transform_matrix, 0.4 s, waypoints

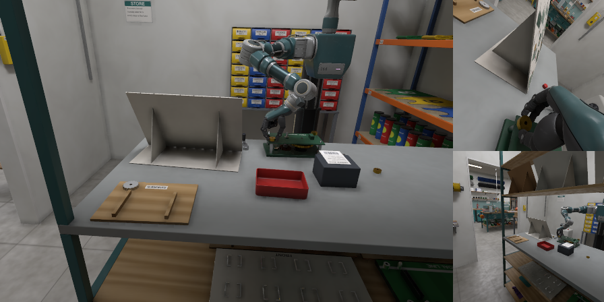R 508 -353 84, 0 0 -100, -26 -96 0, 19, tips 14 30 124, 24 65 126, 6 63 124, -10 43 56, -22 42 51. Base. Camera 1528 -601 455, -92 5 -39, 5 100 2
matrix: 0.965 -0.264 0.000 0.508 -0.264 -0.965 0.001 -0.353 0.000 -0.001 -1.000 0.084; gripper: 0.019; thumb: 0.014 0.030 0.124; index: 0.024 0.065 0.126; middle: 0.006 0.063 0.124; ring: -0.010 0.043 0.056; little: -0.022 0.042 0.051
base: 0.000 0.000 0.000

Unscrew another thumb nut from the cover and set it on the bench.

matrix: 0.787 0.617 0.003 0.509 0.617 -0.787 0.000 -0.353 0.002 0.002 -1.000 0.084; gripper: 0.004; thumb: 0.015 0.035 0.123; index: 0.023 0.060 0.125; middle: 0.006 0.061 0.124; ring: -0.010 0.043 0.055; little: -0.022 0.041 0.051
